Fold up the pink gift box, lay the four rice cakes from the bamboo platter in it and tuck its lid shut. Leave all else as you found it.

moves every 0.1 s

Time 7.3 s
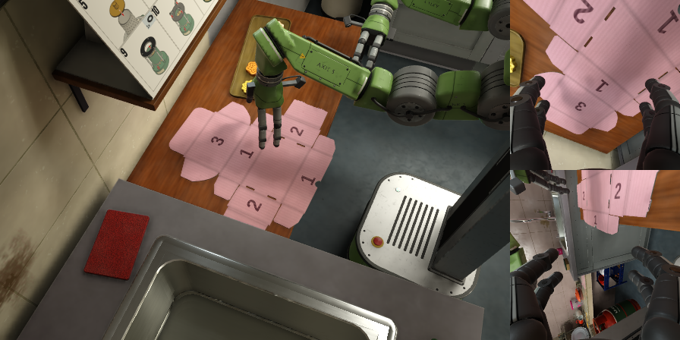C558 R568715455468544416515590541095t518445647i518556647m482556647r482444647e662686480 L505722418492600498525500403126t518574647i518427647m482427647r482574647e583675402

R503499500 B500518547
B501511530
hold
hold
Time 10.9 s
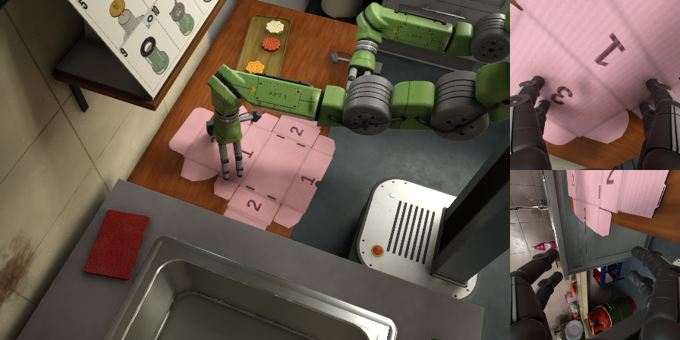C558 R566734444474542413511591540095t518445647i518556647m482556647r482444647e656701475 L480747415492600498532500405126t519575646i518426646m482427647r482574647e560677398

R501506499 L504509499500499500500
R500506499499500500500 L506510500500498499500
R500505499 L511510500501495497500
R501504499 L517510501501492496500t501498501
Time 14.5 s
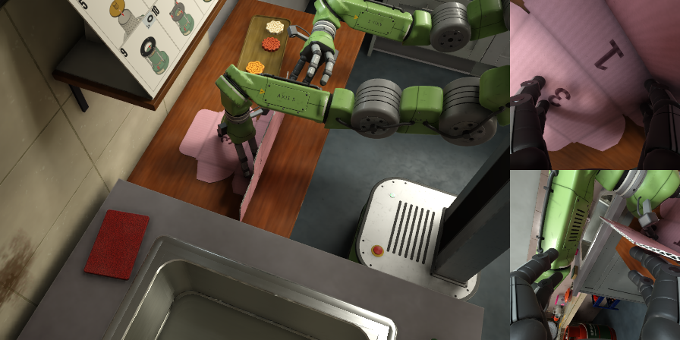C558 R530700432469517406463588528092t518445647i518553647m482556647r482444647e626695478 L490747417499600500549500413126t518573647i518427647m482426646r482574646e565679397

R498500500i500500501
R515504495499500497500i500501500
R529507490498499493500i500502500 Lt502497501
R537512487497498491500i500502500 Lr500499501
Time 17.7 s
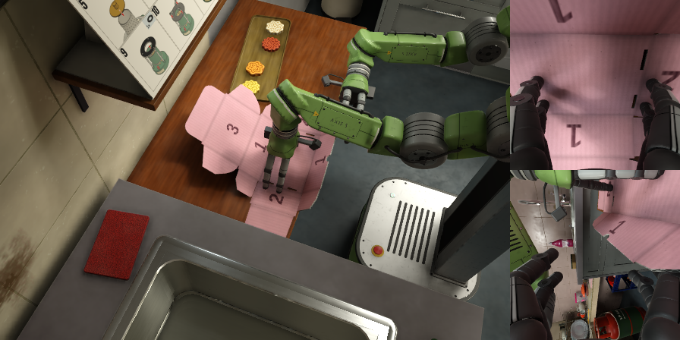C558 R557727421473526407501596527097t518445647i518558646m482556647r482444647e651703474 L518747406499600500468500405126t519575646i518425647m482426647r482575646e592696389

R479486504506503501500i500485501
R477491505505502500500i500487501 Lr500498501
R479495505i500491501 Li500502501
R483499505 Lt499497501
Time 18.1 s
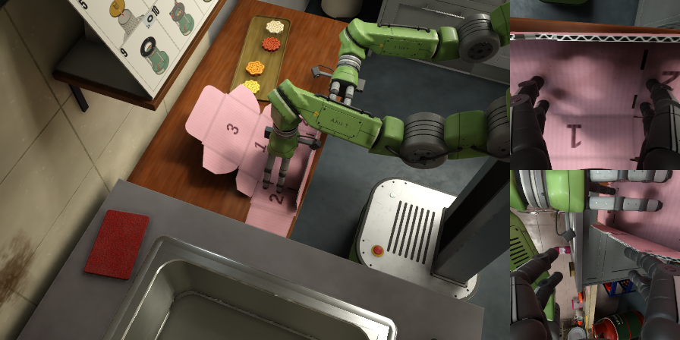C558 R549724423470530410502595531085t518445647i518546647m482556647r482444647e645701474 L518747407499600500468500405126t518575646i518425646m482426646r482575646e593696389

R486499507i500499500 Lr500497501
R486494510i500502500 Li500503501
R486488516i500505500
R485485522i500507500 Li500504502m500502501
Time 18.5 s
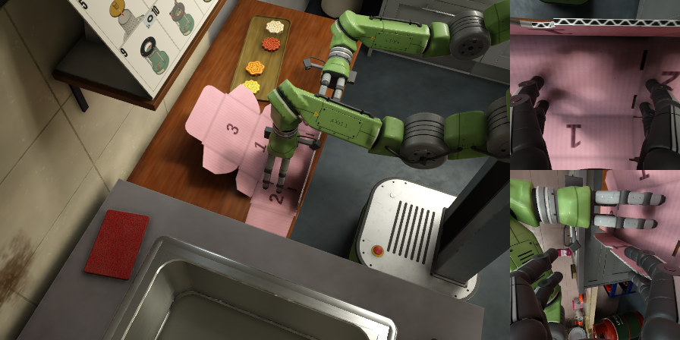C558 R543720428470530410502595531087t518445647i518548647m482556647r482444647e639699475 L518747406499600500468500405126t518574646i518425646m482425646r482574646e592696389

R484489529501500501500i500508499
R480493534501501502500i500506499
R475503540503503503500 Lt500497502
R470511543504506504500 Lm500502501r500497501
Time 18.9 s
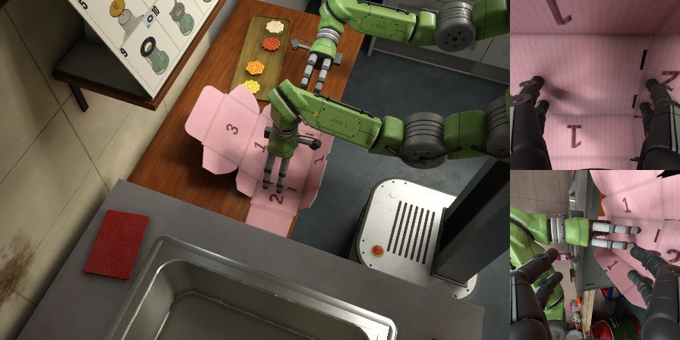C558 R533719444467532411499594534094t518445647i518555647m482555647r482444647e630696480 L518747406499600500468500405126t518574647i518425646m482425646r482574646e592696389

R466516538505508505500
R463519529505508505500
R462520520505509504500 Li500504502m500502501
R463520512504510504500 Lt500496501
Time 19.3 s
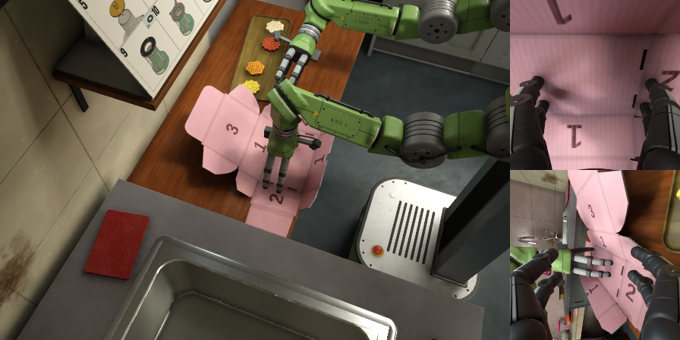C558 R517726455454534418497592539094t518445647i518555647m482555647r482444647e620694485 L518747407499600500468500405126t519574647i518426647m482426647r482574646e592696389

R469517504502508503500
R477513497501504502500
R482509483499498502500 Lm500503501r500497501
R485506470497493503500
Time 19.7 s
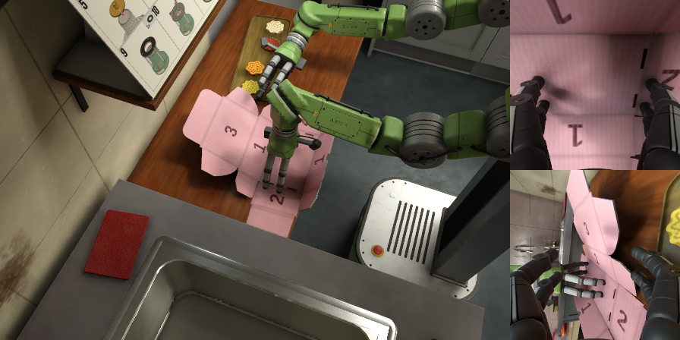C558 R508731453452532418494592539094t518445647i518555647m482562645r482444647e611692486 L518747406499600500468500405126t519574647i518427647m482427647r482574646e592696389

R489507463496490504500m500496501 Lt499496501
R494509464495491503500m500490502 Lr500497501
R498506476496494502500m500489502 Lm500499500
Rm500496501 Li500500499
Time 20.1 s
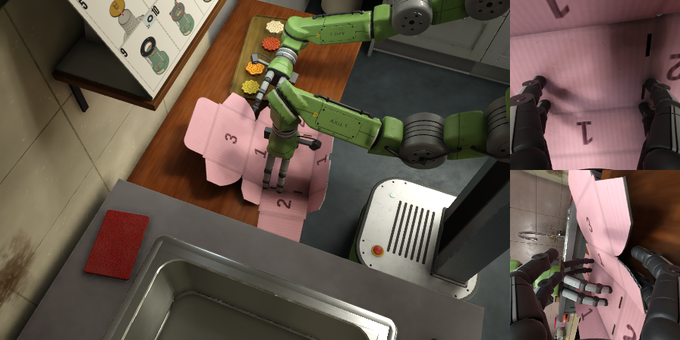C558 R505733441460526412486593534094t518445647i518555647m482555646r482444647e600687484 L518747406500600500468500405126t519573647i518427647m482427647r482573647e592696389

Rm500498501 Lm500499500
R500500501 Lt499498501
Li500500501r500499501
Lm500499499
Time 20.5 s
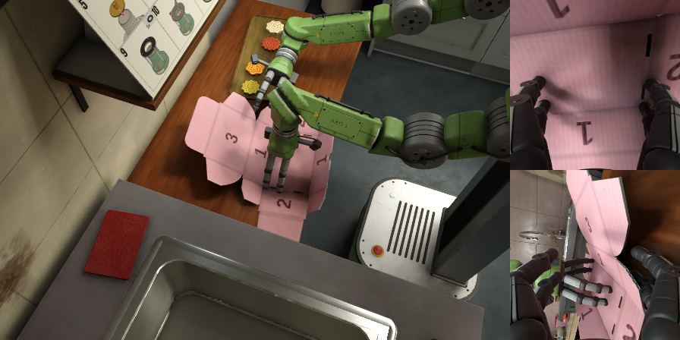C558 R506733442460526412486593533094t518445647i518555647m482555647r482444647e600686484 L518747406499600500468500405126t519573647i518427647m482427647r482573647e593696389

Li500499500
Lt499499501
Lm500498500
R499501500m500500499 Lm500498500
Rm500501500 Lt498499500i500498500
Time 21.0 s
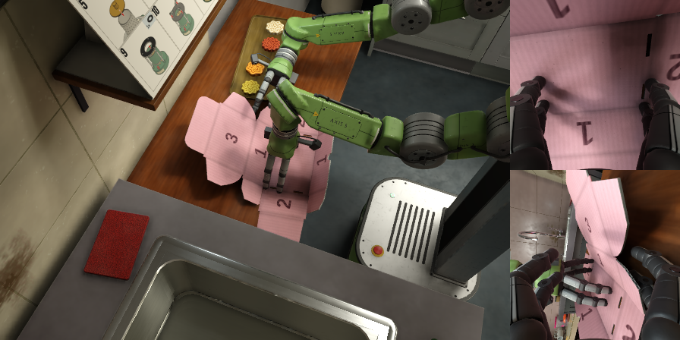C558 R505733442460526412486593533094t518445647i518555647m482555647r482444647e600686484 L518747406500600500468500405126t519573647i518427647m482426647r482573647e592696389

hold
Lr500499500
Lt499499500i500498499
Rm500499500 L503507501
L503501501r500500501
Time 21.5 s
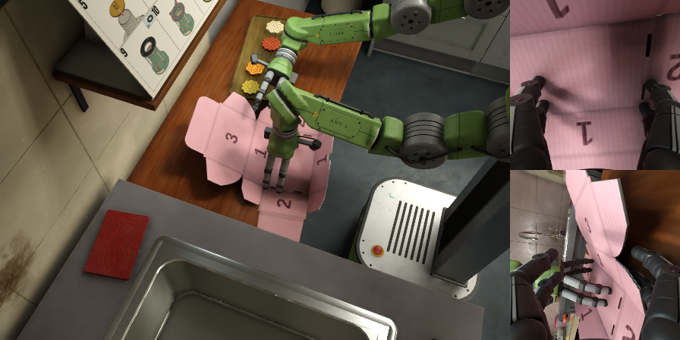C558 R505733442460526412486593534094t518445647i518555647m482556647r482444647e599686484 L518747406500600500468500405126t518574646i518427647m482426647r482574646e592696389

L504497500500499500500i500497499m500500499
L505495498500496500500
L507496495500493500500i500499499r500499500
L508498492500490500500t501501500i500501500
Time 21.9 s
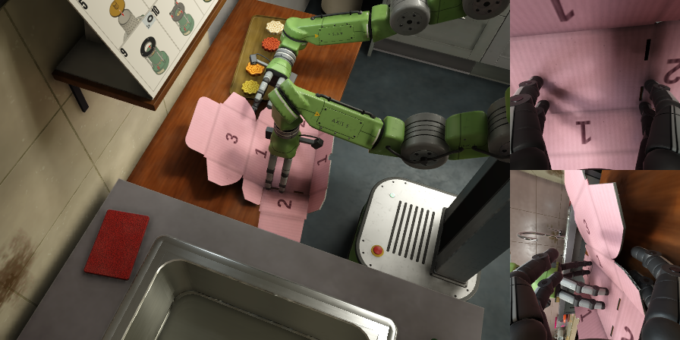C558 R505734442460526412487593533094t518445647i518555647m482556647r482444647e600686484 L520746405500600500473500404126t517573647i518425646m482426646r482574647e594696388

L507502493500491500500r500500499
L504509497500495500500m500500501r500501499
R500500501 L501511500500500500500
L501509501500503500500
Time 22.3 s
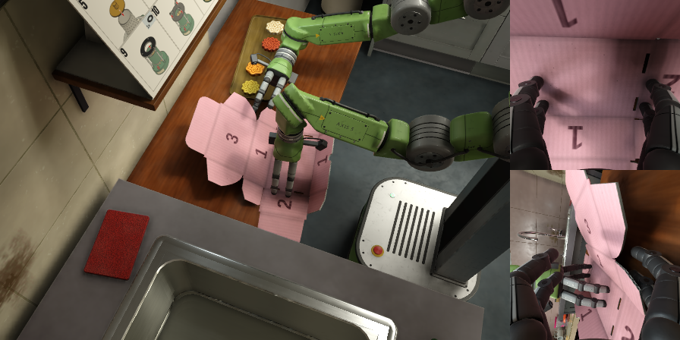C558 R505733442460526412486593533094t518445647i518555647m482556647r482444647e599686484 L521747404499600500481500402126t518575646i518425646m482425646r482574646e596696387

R500501501 L500509503500505499500i500501501
R499502501 L498509504500509499500m500501500
L498509505500512499500i500502501r500499501
L500509506500512499500t499498501
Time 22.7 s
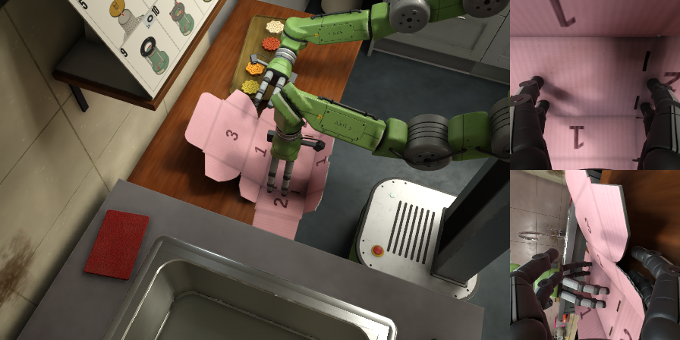C558 R505734442460526412486593533094t518445647i518555647m482556647r482444647e598685485 L520747405499600500472500404126t519575646i518425646m482426646r482575646e594696388

L501509504500509499500
L502509502499506499500
Lt498497501i500502501r500497501
Lt498497501
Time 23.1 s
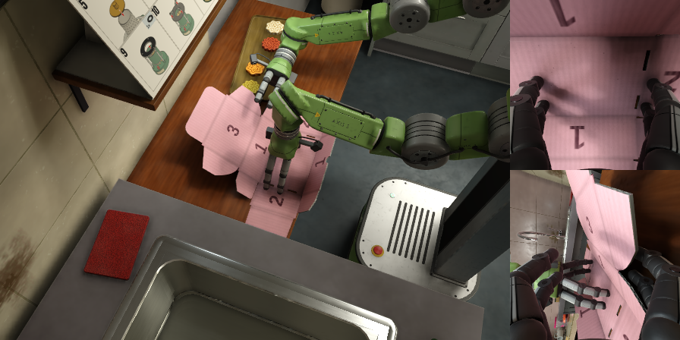C558 R505734442460526412486593534094t518445647i518555647m482555647r482444647e598685485 L519747406499600500465500406126t519575646i518425646m482426646r482575646e593696388

Lr500497501
R501499498t500494500i500506500m500506500r500495500 Lt499496502
R502497495t500489500i500512500m500511500r500489500 Lt499496502m500501501r500496502
R505493490501498503500t500484500i500516500m500516500r500484500
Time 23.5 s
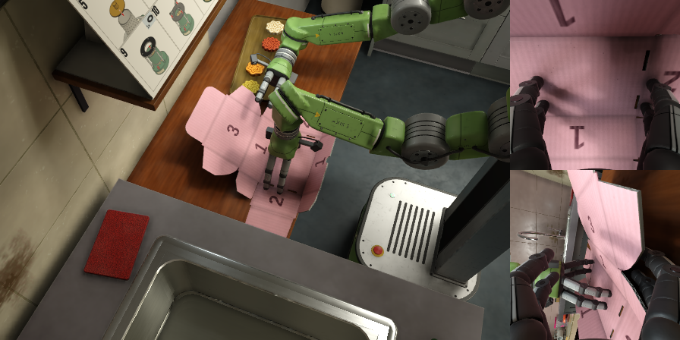C558 R505733441460526412486593534111t518436647i518564647m482562647r482436647e599686484 L519747406499600500465500406126t519575646i518425646m482426646r482575646e593696388

R510490486504494509500t500486499i500517498m500521497r500483498 Li500503502
R516489484508488516500t500485495i500516494m500525490r500483494 Lt499496502
R522490484511482523500t500484491i500516491m500529484r500484491 Lt499495502
R526494485511479526500t500482488i500518488m500531477r500482488 Li500504501r500495502
